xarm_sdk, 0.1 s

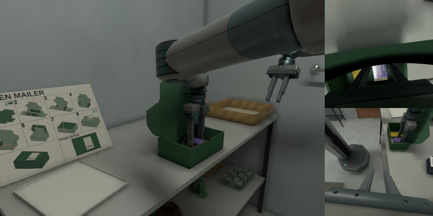R 507 -416 963, -4 55 -84, 100 -2 -6, 36. L 659 -73 799, 0 0 -100, 14 -99 0, 64. Base. Camera 55 605 1161, 75 -61 -24, -63 -78 1
right.set_servo_cartesian([507.3, -415.9, 963.1, -175.9, -33.2, 86.5])
right.set_gripper_position(239)
left.set_servo_cartesian([658.7, -73.1, 799.3, -180.0, 0.0, 8.2])
left.set_gripper_position(425)
base.move(0.0, 0.0, 0.0)

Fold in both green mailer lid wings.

right.set_servo_cartesian([553.9, -362.4, 969.4, -176.9, -28.6, 89.0])
left.set_servo_cartesian([650.6, -70.9, 851.9, -180.4, -0.3, 7.5])
base.move(0.1, -0.1, 0.0)
